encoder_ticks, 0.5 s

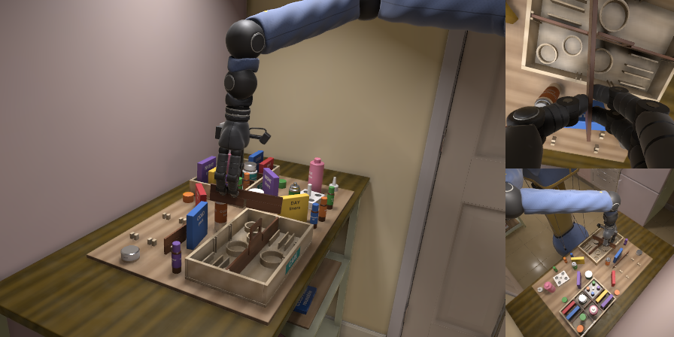R joints 98 34 -111 103 -69 1 57, 767 -140 180, 4 5 -100, -20 98 4, 0, tips 0 -11 175, 15 10 177, -15 10 177. Torso joints 857. Base. Camera 330 689 568, 39 -86 -34, -90 -43 5
3161,2429,790,3219,1259,2062,2697,0,0,-11,175,15,10,177,-15,10,177,857,0,0,2048

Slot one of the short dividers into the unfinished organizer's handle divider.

3114,2473,784,3273,1287,2005,2848,0,0,21,155,15,-16,163,-15,-16,163,859,0,0,2048
